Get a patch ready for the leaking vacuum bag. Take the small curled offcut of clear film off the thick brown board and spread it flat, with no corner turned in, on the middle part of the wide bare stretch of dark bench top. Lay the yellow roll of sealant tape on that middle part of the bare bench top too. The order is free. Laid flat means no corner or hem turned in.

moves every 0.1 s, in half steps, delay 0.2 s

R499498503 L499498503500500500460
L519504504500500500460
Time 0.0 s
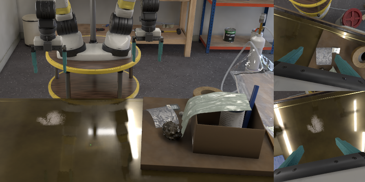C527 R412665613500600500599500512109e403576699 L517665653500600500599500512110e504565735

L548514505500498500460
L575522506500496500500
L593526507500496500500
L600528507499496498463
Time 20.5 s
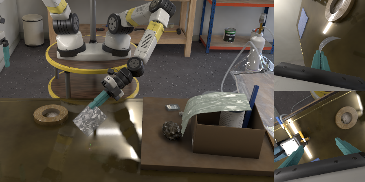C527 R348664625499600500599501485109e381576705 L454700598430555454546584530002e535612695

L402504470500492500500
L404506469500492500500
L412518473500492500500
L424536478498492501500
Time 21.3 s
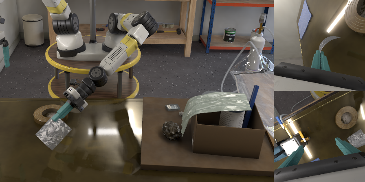C527 R348665625500600500599500485109e381576705 L418712586435555447543584534002e515627678

L500548504
L502538503
L504522502
hold
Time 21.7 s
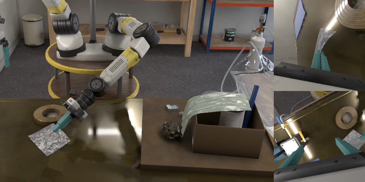C527 R348664625500600500599500485109e381576705 L418724586435555448543584534002e517641675

L501498502
hold
L499498503500500500530
hold
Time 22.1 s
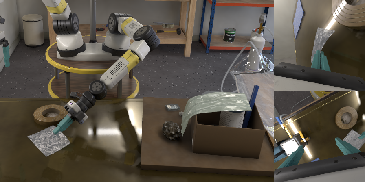C527 R348664625500600500599500485109e381576705 L418726585435555447543584534002e517644675

hold
hold
hold
hold
hold
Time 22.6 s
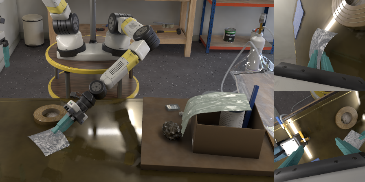C527 R348664625500600500599500485109e381576705 L418726586435555447543584534032e517644675

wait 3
L521492518
L537482531
L536460527
L516444514
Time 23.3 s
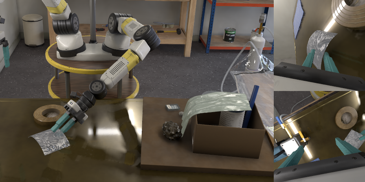C527 R348665625500600500599500485109e381576705 L419726587435555447543584534032e519644676

L484444489
L455460467
L439484456
L441508457
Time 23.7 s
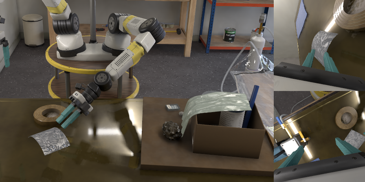C527 R348664625500600500599500485109e381576705 L423716589435554447542584534032e521634678

L460532471
L481546486
L497548495
R502498503 L500540500
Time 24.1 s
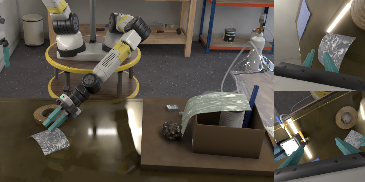C527 R348665625500600500599500485109e381576705 L411717580435555448543584534032e505634673

L502522503
L502506503
hold
hold
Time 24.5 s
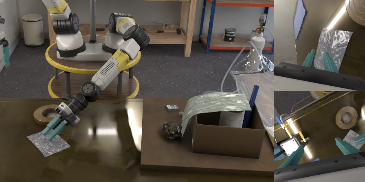C527 R348665625500600500599500485109e381576705 L410726579435555448543584534032e505643671

hold
hold
hold
L504498502
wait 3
L502484503
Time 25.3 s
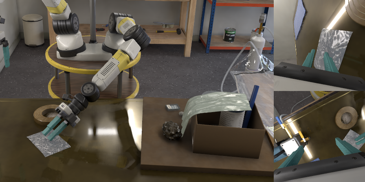C527 R348665625500600500599500485109e381576705 L410726579435555447543584534032e505643671

L502472503
L501472502
L499484503
L501488502
L502492503
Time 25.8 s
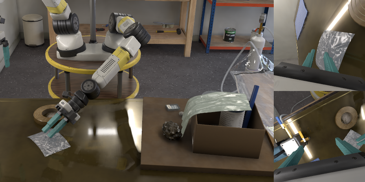C527 R348664625500600500599500485109e381576705 L410721579435555447543584534032e505638672

L502492503
L502486503
L505460504
L511434510
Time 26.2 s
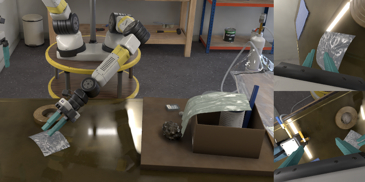C527 R348665625500600500599500485109e381576705 L410720579435555447543584534032e505637672

L528418525
L543416537
L544428536
L533448529
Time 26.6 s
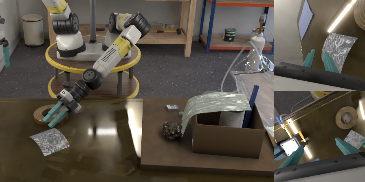C527 R348665625500600500599500485109e381576705 L413708581435555447543584534032e507626676

L519472514
L506490506
hold
hold
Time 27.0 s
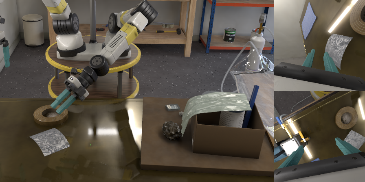C527 R348664625500600500599500485109e381576705 L420697587435555447542584534032e513615682

hold
hold
hold
hold
